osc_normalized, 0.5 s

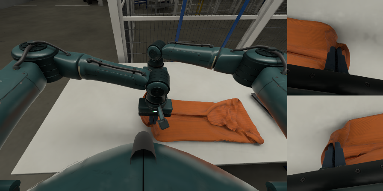R 526 -50 931, 0 1 -100, -4 -100 -1, 3. L 336 -39 931, 0 0 -100, 5 100 0, 3. Base. Head 0 48. Camera 108 0 1343, 67 0 -74, 0 -100 0

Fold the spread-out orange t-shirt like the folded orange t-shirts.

[-0.013, -0.149, 0.141, 0.000, 0.000, 0.000, 0.99, -0.006, -0.155, 0.144, 0.000, 0.000, 0.000, 1.00, 0.000, 0.000, 0.000, 0.000, 0.000]
